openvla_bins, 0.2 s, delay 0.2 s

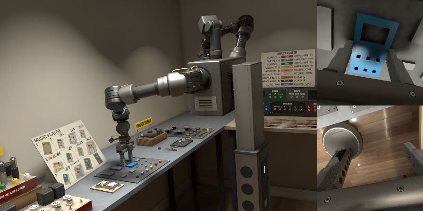R 356 -217 2244, 9 98 16, 55 -19 82, 110. L -179 327 1853, 9 98 16, 53 -19 83, 57. Base. Camera 623, -9 -98 -16

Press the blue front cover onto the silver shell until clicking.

128 128 128 128 128 128 255 128 124 127 128 128 128 119 128 128 128
